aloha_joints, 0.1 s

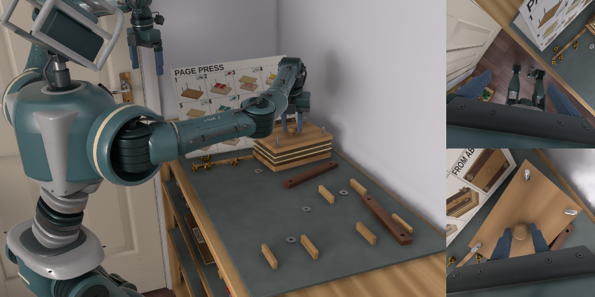R joints 89 22 -77 47 81 -88 -5, 659 -208 112, 17 7 -98, 48 -87 2, 36. L joints 138 37 -106 100 -51 98 -120, 389 150 310, 0 0 -100, 0 -100 0, 110. Torso joints 370. Base. Camera -485 -1026 708, 64 63 -43, 69 -72 -4
[2.405, 0.641, -1.849, 1.739, -0.887, 1.710, -2.089, 1.00, 1.555, 0.386, -1.345, 0.823, 1.407, -1.536, -0.084, 0.33, 0.370, 0.000, 0.000, 0.000]

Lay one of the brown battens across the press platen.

[2.406, 0.640, -1.848, 1.740, -0.886, 1.710, -2.088, 1.00, 1.581, 0.432, -1.324, 0.907, 1.415, -1.579, -0.047, 0.33, 0.370, 0.000, 0.000, 0.000]
